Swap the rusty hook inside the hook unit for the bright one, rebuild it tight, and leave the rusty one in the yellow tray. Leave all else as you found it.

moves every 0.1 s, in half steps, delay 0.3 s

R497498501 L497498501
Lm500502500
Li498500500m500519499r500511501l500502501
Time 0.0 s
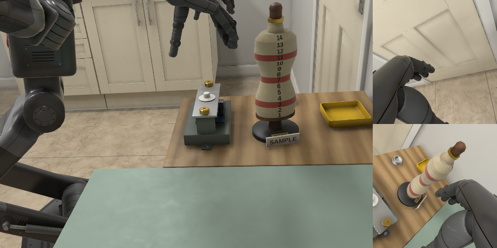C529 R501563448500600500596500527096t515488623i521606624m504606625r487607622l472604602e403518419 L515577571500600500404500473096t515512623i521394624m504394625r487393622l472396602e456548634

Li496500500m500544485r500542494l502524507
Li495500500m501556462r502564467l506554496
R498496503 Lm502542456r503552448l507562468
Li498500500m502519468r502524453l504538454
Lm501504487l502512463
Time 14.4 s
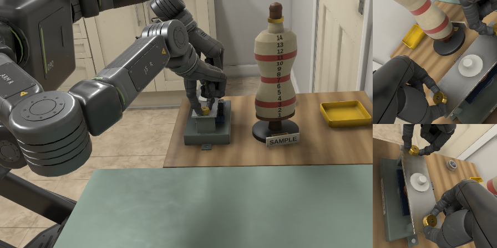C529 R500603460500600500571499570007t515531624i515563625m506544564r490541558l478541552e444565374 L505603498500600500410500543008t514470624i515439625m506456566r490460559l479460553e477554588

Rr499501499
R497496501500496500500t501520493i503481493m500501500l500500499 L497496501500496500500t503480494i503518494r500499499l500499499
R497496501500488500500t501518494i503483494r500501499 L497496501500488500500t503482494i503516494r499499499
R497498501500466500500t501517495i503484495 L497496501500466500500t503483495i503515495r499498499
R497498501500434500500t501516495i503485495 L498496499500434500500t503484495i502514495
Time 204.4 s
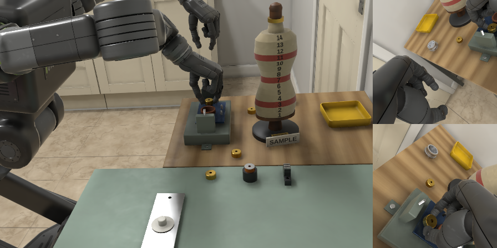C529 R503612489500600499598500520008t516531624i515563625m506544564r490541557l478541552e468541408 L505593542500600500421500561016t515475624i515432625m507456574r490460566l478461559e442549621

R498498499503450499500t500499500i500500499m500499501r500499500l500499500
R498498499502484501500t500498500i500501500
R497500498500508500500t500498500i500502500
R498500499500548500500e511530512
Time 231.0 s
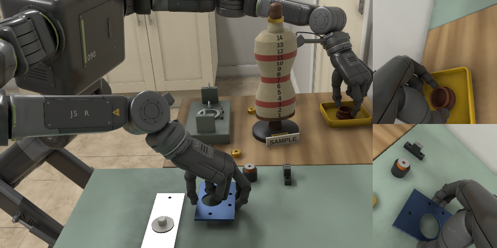C529 R501621398502600500599498487065t515506624i523586626m506586625r490543556l478542551e406551372 L588620474500600500461500592025t516481624i516428626m507455563r490457556l478458551e528564554

Lm500500506r500501504
L499494502m500500505
L499476502m500501504r500500502l500500502
L494456506r500500502
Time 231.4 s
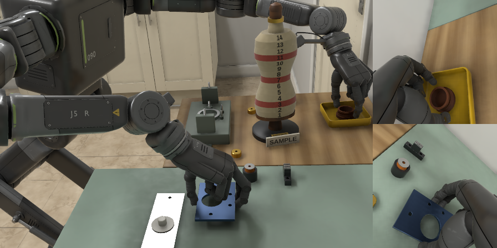C529 R501621398502600500599498487065t514506624i523586626m507586625r490543556l478542551e406551372 L588620474500600500461500592034t515487625i516420626m507456569r490459560l478460555e528564554

Rt502525498 L480452521500498500500i499500500m500500502r500500502l500500502e504468535
L462460538500494500500r500500502
L445474558500490500500l501500501
L431482573500488500500r500500502l501500501
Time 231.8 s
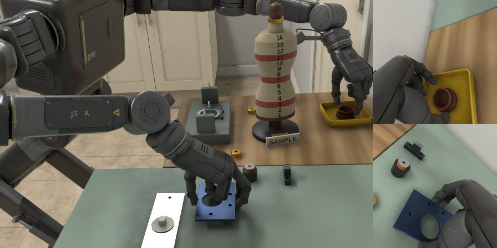C529 R501621398502600500599498487065t514506624i523586626m507586625r490543556l478542551e406551372 L587616474500600500461500592034t515487625i516420626m507457573r490459563l478460558e528561557

L423492579502488501500r500501501
L421498578499488502500r500501501e476480603
L423508575501488503500
L427512572499488502500
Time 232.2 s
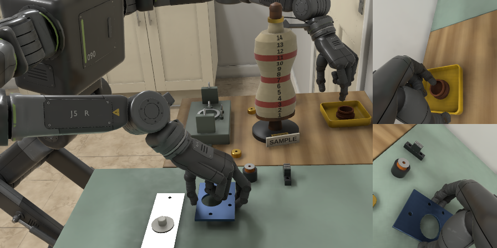C529 R501621399502600500599498487065t515506624i523586626m507586625r490543556l478542551e406551372 L577611485501600500455500589034t515487625i515419626m507456575r490459565l479461559e526556577

L439510561502490501500
L453508546500492500500
L474504524
hold
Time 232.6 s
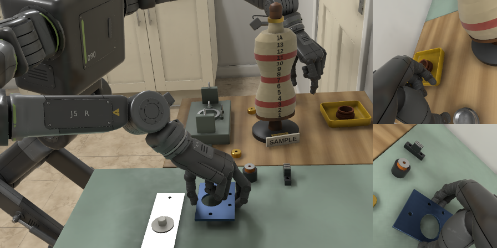C529 R501621398502600500599498487065t515506624i523586626m507586625r490543556l478542551e406551372 L563613499500600500448500585034t515487625i515419626m507456575r490460566l479461559e520554593

hold
hold
L499500502
L499512502502500501500
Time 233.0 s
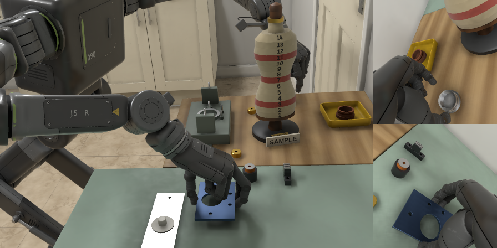C529 R501621399502600500599498487065t515506624i523586626m507586625r490543556l478542551e406551372 L558614503500600500446500584034t515487625i515419626m507456575r490460566l479461559e518554597

L500526500
L498534499
L500532500t499497500i500503500
L499520502t499495500i500505500
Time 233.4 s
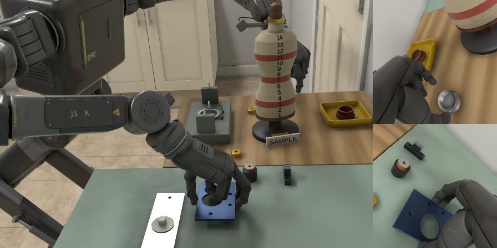C529 R501621399502600500599498487065t515506624i523586626m507586625r490543556l478542551e406551372 L559615503500600501446499584034t515487625i515419626m507456575r490460566l479461559e519555596

L499510502t500495500i501506500
Lt500496500i500506500
Lt500496500i500506500
Lt500496500i500506500
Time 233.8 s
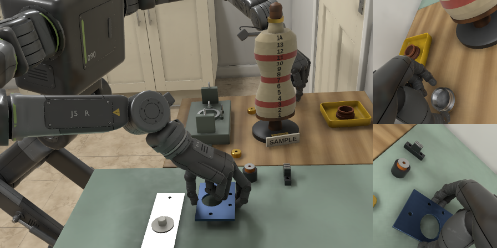C529 R501621399502600500599498487065t515506624i523586626m507586625r490543556l478542551e406551372 L559621503500600501446499584029t515484625i515423626m507456575r490460566l479461559e519557595

Lt500496500i500507500
Lt500499500i500502500
Lt501495499i501506498m500500499
Lt501489498i502511497m500500497r500500497l500500498
